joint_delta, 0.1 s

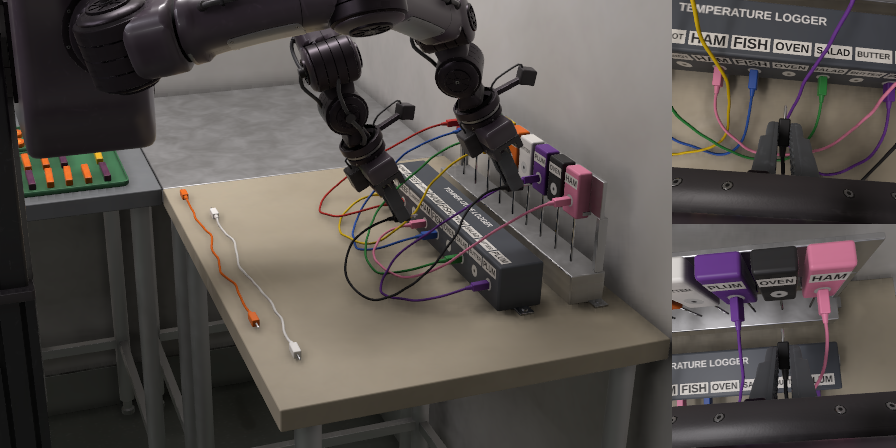R joints 106 25 -122 80 -53 -5 -32, 668 -148 180, 47 -1 -89, -1 -100 0, 11. L joints 105 -5 -128 91 -53 -13 5, 526 -43 104, 47 0 -88, -1 -100 0, 11. Torso joints 803. Base. Camera -128 -1575 812, 31 86 -40, 94 -33 0

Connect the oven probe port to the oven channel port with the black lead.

R488486498472507507491489 L458512494467514479460489 B500500500
